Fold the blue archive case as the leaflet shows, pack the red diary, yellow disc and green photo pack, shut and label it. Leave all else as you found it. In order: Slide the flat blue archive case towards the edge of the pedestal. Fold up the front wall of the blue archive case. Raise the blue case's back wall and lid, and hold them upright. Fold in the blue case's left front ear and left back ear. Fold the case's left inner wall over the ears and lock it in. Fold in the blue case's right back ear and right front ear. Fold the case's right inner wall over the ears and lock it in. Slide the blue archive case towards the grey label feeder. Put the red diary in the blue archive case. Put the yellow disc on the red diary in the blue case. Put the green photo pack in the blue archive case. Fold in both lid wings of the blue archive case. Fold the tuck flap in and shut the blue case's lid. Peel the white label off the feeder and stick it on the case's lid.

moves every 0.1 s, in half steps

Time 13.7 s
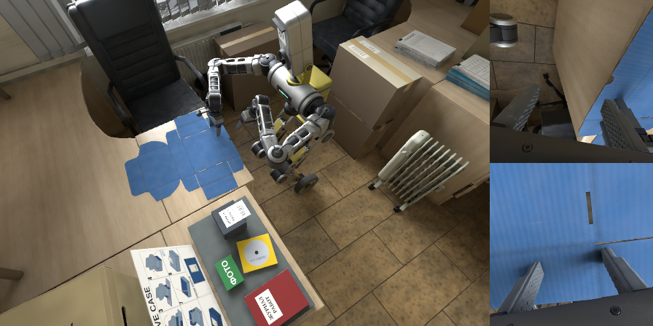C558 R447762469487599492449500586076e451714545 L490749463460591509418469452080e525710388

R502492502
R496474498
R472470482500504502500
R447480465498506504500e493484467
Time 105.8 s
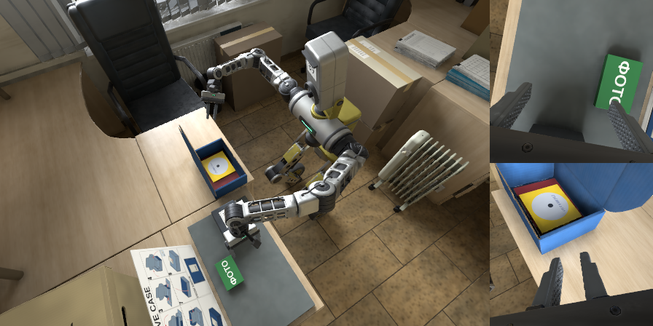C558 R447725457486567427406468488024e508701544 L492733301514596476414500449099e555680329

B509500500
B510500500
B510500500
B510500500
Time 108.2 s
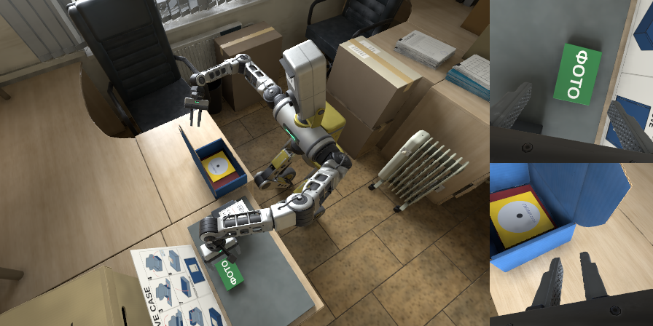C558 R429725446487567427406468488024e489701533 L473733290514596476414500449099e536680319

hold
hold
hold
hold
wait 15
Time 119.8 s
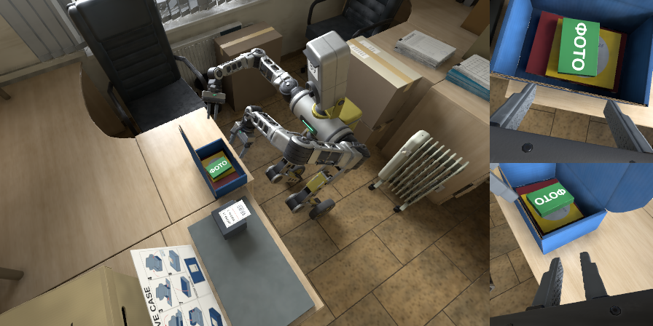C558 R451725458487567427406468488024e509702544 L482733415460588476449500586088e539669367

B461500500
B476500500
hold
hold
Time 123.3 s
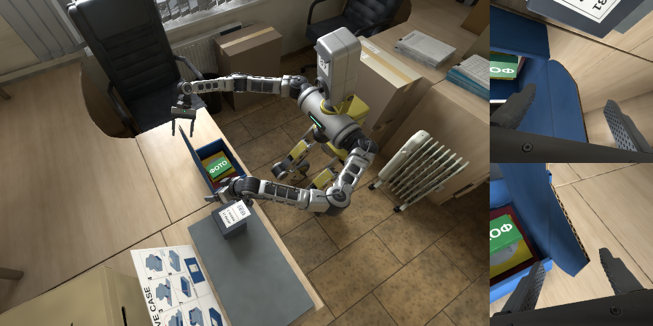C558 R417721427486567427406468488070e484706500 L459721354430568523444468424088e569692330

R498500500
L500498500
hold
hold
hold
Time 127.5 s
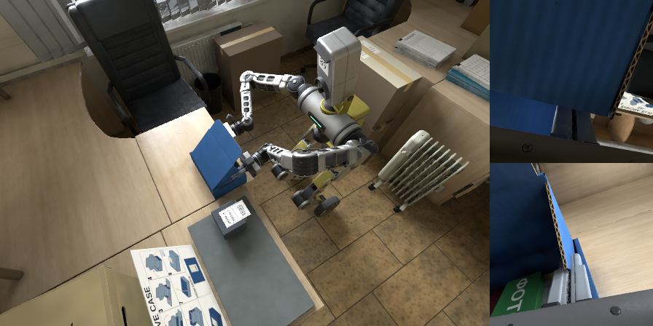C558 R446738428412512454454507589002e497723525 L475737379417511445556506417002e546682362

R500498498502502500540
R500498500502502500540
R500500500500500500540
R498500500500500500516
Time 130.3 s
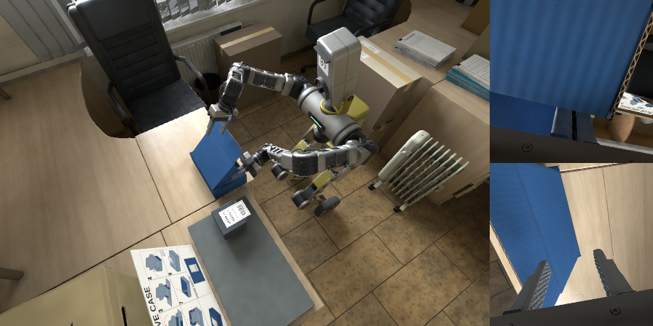C558 R460696410457587475425450456056e486682488 L475737379417511445556506417002e546683363

R529538509502500498500
R534548519e497516530
R532554519
R523558514502500498500
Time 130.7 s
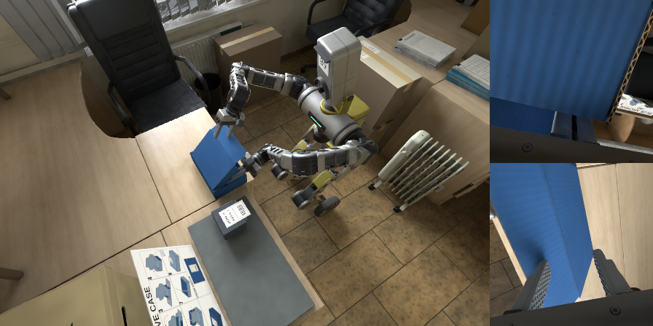C558 R467707413457587475425450456055e486685493 L475738380417511445555506417002e546683363

R511558507502500496500
R498554500502500496500
R489556493
R477556486
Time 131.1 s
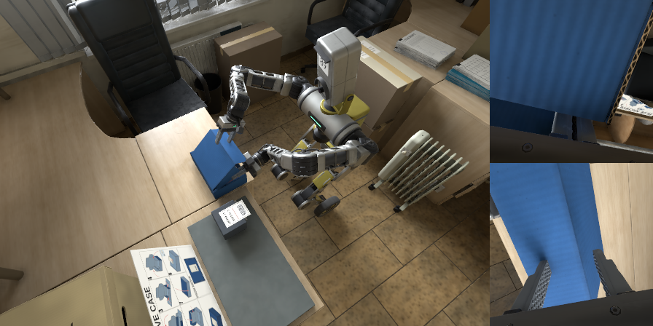C558 R466716413458587475424452456056e485690495 L475738379417512445555506417002e546683363

R466552481502500498500
R464552483
hold
L501490514
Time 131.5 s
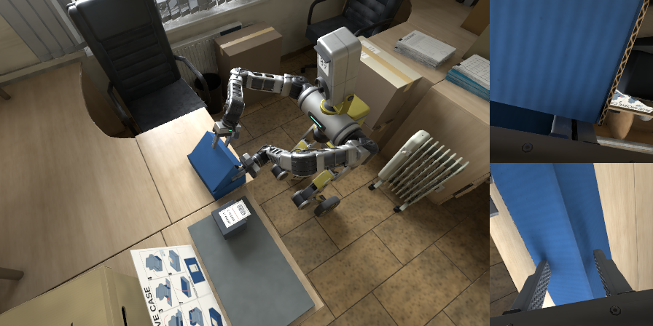C558 R462722410461589477423454455056e484693493 L475738378418511443557504418003e545684363

hold
hold
R498508498500500500500
R498506498500500500467
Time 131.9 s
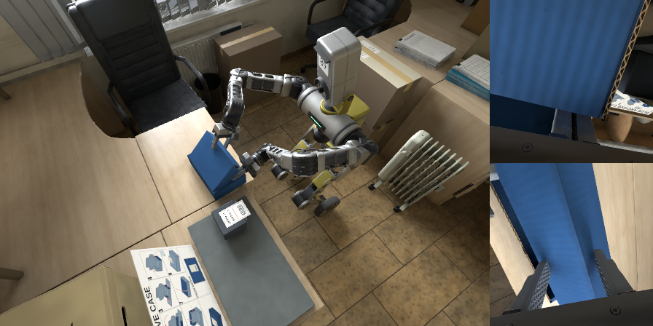C558 R461722410459588476424453455056e484694493 L475738379419513443557504418003e546683363

R489504495500498500500
R483502490502494498500
R477506486502492498500
R468502485500492498500
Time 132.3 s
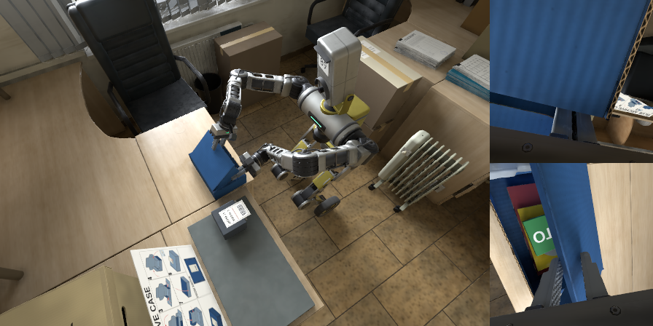C558 R459721408460588475426453452024e484693491 L475738379418514444557505418002e546683362

R475500488
hold
hold
R496498496
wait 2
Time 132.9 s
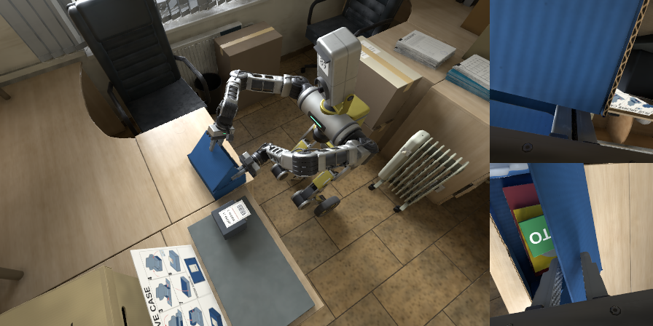C558 R456722407461589474426454451024e484694490 L475737379418513444557505418003e546682362

hold
R500500500500500500500 L500500500500500500500
hold
hold
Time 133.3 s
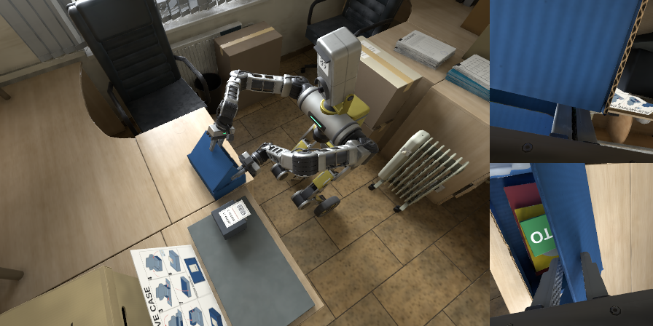C558 R456722407462589474426454450025e484694490 L474737378419514443558504419002e546682362

hold
hold
R496498496
R493498495498502502500
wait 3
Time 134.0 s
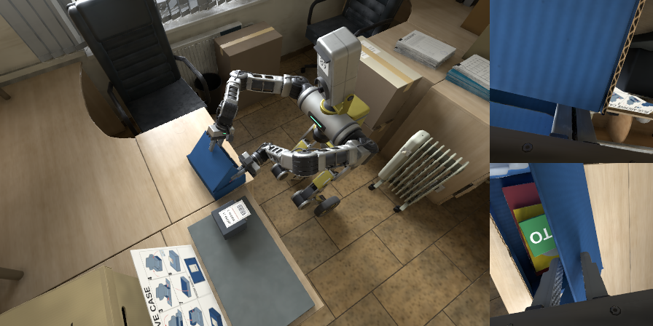C558 R456722407461588474426453451024e484694490 L474737378419514443558503419002e546682363

L500502502502502502522
hold
hold
L500500500500502502500
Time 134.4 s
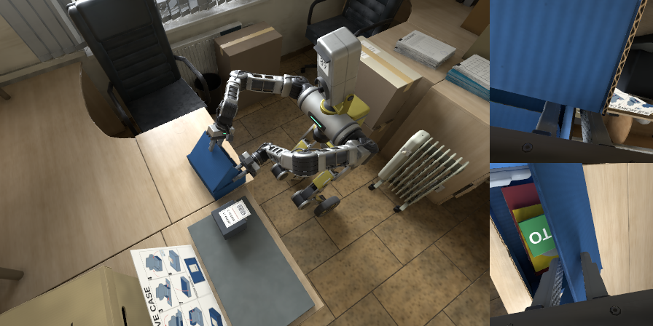C558 R455721407461588474426453451025e484694490 L474737379419514443558504418024e546682362

L519498512
L551492533
L566488540e499488512
L559490525e501486510
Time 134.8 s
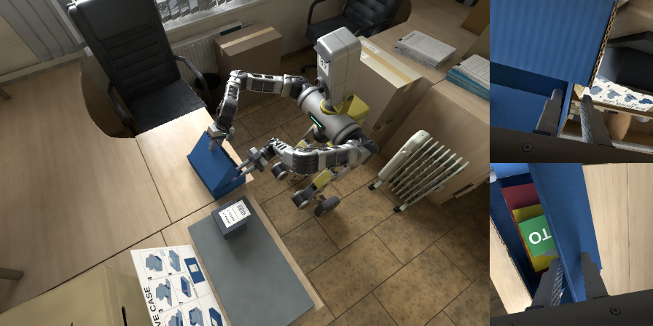C558 R455721407461588474426453451025e484694490 L485735385418514444557504418024e546681363

R502508502495500507500 L554496493e509488489
R509522505488498517500 L558500456e521486464
R513534509484498526500 L548500451e523486462
R515540511482500528500 L524500474
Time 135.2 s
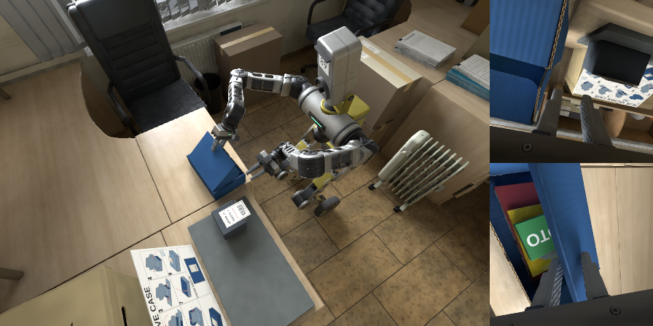C558 R457725408449579466435439456025e484697496 L496735378418513444557504418024e550678358

R513542509480500526500
R511544507480500526500
R511542507488500517500
R513542509498500500500
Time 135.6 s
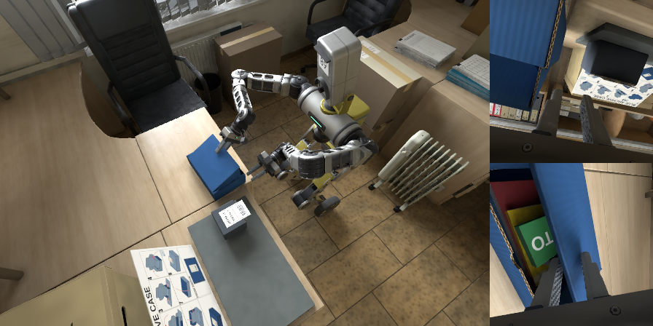C558 R460733410438566458445425463025e485704504 L496735378418513444557504418024e550678358

R509532505505500491500
R504520504
hold
hold
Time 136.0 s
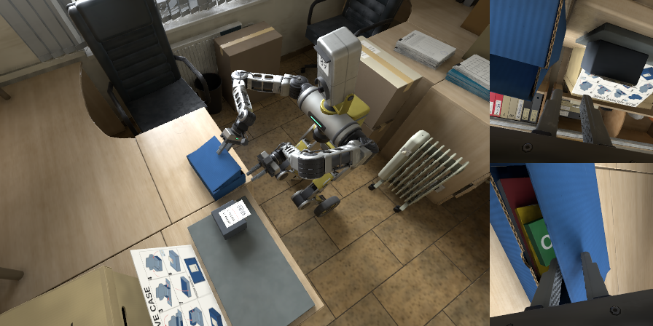C558 R461736411440569459443427462025e485705504 L496735378418513444557504418024e550678358

hold
R502506502510498483521 L503464488497502488500
R504506504521498468500 L506426475492506475500e565418464
R506502503527500461500 L503410470486508459500e591398461
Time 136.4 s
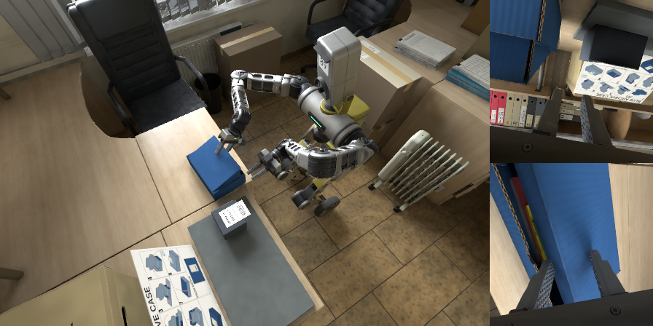C558 R462736411451580466434440455047e485703502 L496725374419521445555494417024e556670354

R508500503527500461500 L497414470481510446500e600406469
R509504505527498461497 L491418467476510438500
R509508505527498461500 L491420465470510434500
R506516503525500462490 L490424461462512431500
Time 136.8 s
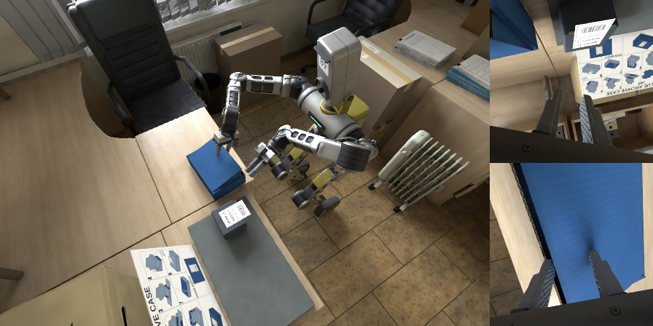C558 R463737412476595483422470446040e484699493 L495707367431545444537455419024e575653350

R506524503525500464500 L492428455454514432500
R506536503521500468507 L495438446440522435500e524470522
R504544502518500474500 L500450438432534442500e531476509
R500530502511500485500 L506476439438550458500e551500465
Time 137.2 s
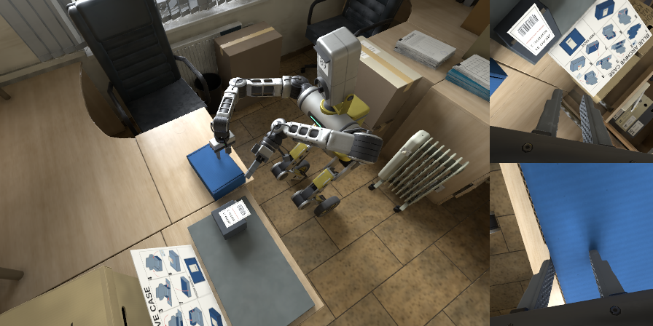C558 R464742413494600495418493443046e483700484 L494696357441548435500420440024e582646353

R500508502 L513506445449564473500e569530417
R502492504 L516540454466570481500e578564390
R503472512500500502500 L515562468480570484500e580596384
R497452536495500509500 L512580477490564483500e571610399
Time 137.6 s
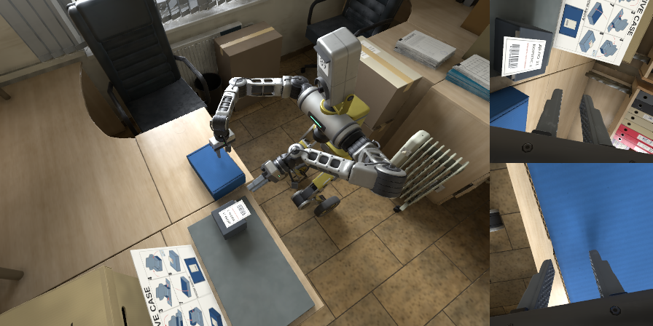C558 R465739414495600497418494443046e483699484 L497704347419545462462411476024e598659332

R490444561488500517500 L504592480495556484500e553606425
R485440580484500522500 L491596485497542488500e526582453
R487440580486500521500 L485590487499528490500e502558474
R493462551491500513500 L489556493501516494500e495532488
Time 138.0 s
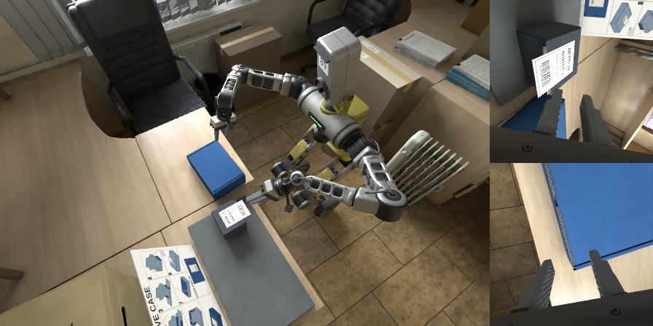C558 R463728429482598487420478444046e485696503 L496722344416551483450414490024e604677321

L496520496e500512496
Le500502500
R500502500
hold
hold
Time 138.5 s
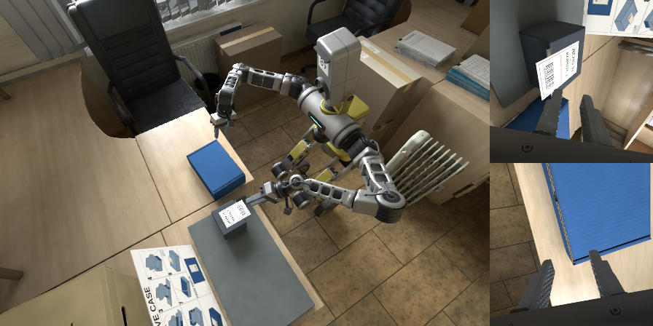C558 R462726431480597486421476444046e486696506 L495725343416552486449415490024e604678320

hold
L500498502
hold
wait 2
L502514502496500518500e508550483
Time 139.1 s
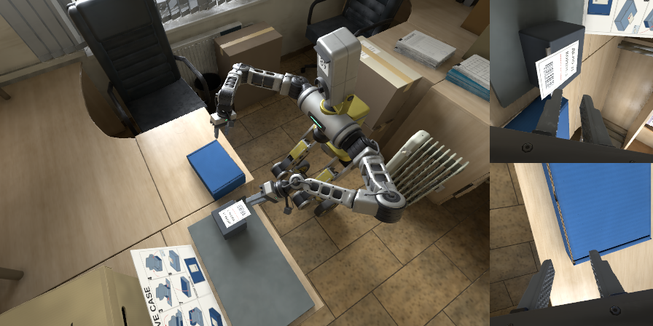C558 R462726431480597486421476444046e486696506 L495724343416552486449415490024e604678320

L506524501493500537500e520598472
L510532499492498545500e526618474
L510528501492498547500e523616484
R500500502e500494502 L508534501492500545500e516606495
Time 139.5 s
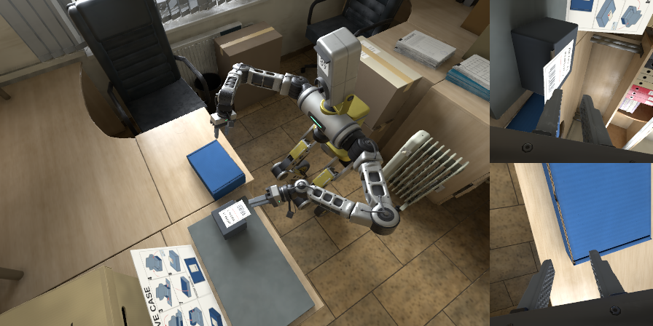C558 R462726431480597486421476444046e486696506 L497730344404524483476403495024e608700315

L504550500492500541500
L496558500493500533500
L486542501496500520500
L476520498499500510500
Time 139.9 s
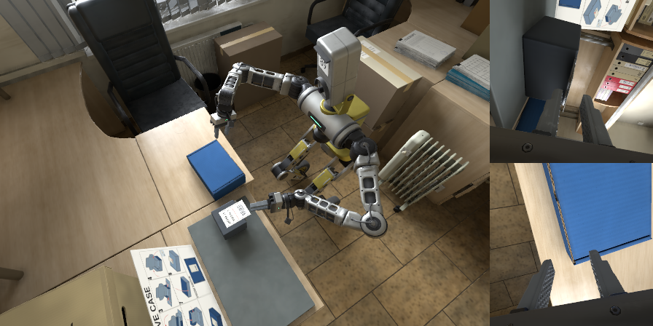C558 R462726431480597486421476444046e486695506 L496740344402501482499400499024e607716316

L461506496
L459504494
L473500494
hold
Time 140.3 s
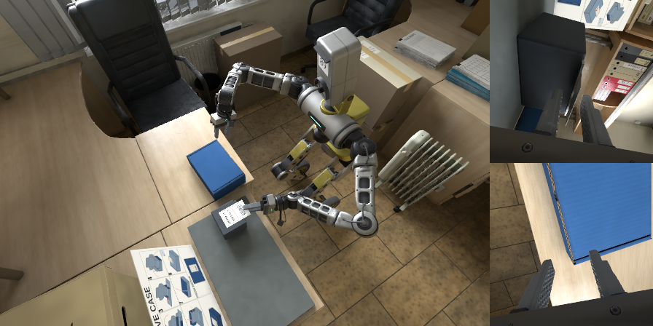C558 R462726431480597486420476444046e486695506 L489741343402499482501400499024e601718317

hold
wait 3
L502502500
hold
hold
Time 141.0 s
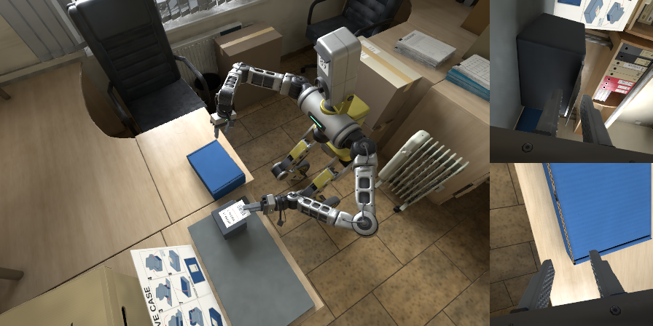C558 R462726431480597486421476444046e486695506 L489741343402499482501400499024e601718317

hold
R482490484498476504478 L500500500500500500476
R465478471497450506500
R463470467497432508500
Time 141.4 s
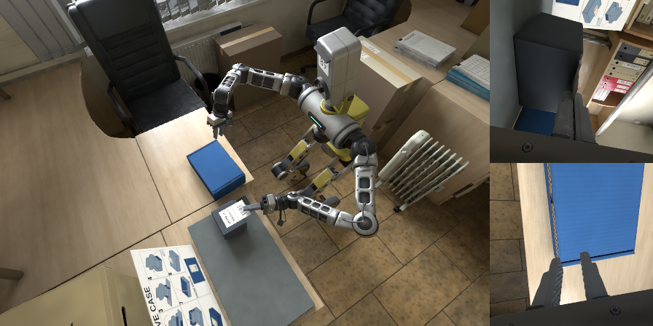C558 R458723427482596480437473428024e486695504 L489741343402499482501400500000e602718317

R469468471501422510500 L500504498
R475472468507414515500 L498488498
R479480464514410523500e497482462 L496468496
R482492455517410533500 L491448495e501468494
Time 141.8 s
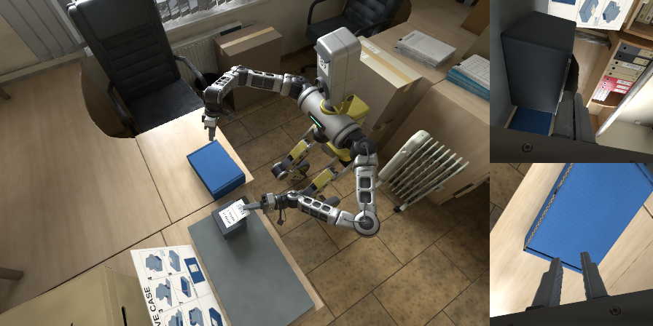C558 R452718420484596476496475403024e485693497 L488736342402499482501400499000e602716317

R481502448518414539500 L492442501
R481514442516420541500 L499456536502500502500
R480522438512430541500 L505474576502500504500
R480530434505440538500 L502490604504498504500e433512516
